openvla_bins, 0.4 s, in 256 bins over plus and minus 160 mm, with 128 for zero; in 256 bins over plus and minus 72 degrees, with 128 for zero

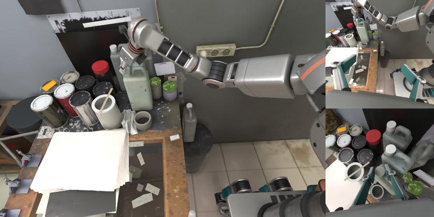R -166 -186 839, -39 24 89, 61 -66 44, 34. L 130 207 343, -2 -29 96, 99 15 6, 144. Camera 828, -6 -61 -79

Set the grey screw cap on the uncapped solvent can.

128 128 128 129 128 128 82 128 128 128 128 128 128 255
